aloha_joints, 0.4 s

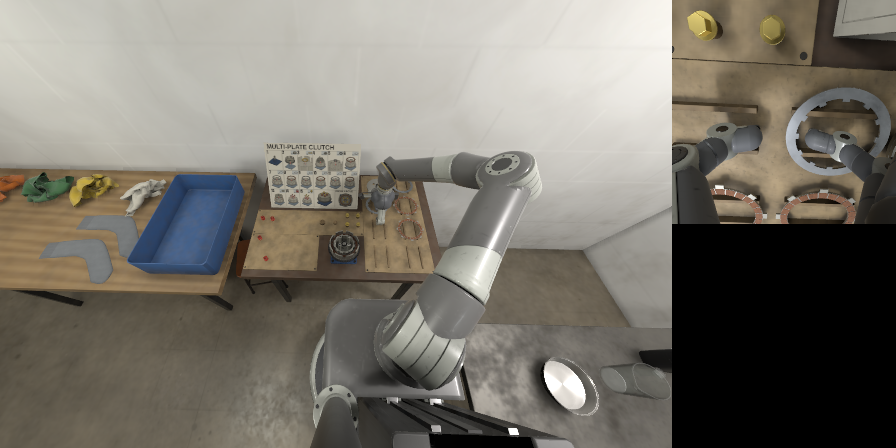R joints 39 70 52 95 -85 62 25, 632 -22 9, 0 0 -100, 100 0 0, 42, tips 0 -34 158, 30 125 157, 0 32 160, -30 125 157. Torso joints 844. Camera 10 159 874, 55 1 -84, 3 -100 0
[0.680, 1.223, 0.908, 1.658, -1.482, 1.076, 0.434, 0.28, 0.000, -0.034, 0.158, 0.030, 0.125, 0.157, 0.000, 0.032, 0.160, -0.030, 0.125, 0.157, 0.844]

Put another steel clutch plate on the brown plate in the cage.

[0.681, 1.223, 0.908, 1.658, -1.483, 1.074, 0.435, 0.20, 0.000, -0.026, 0.158, 0.030, 0.125, 0.157, 0.000, 0.027, 0.160, -0.030, 0.125, 0.157, 0.844]
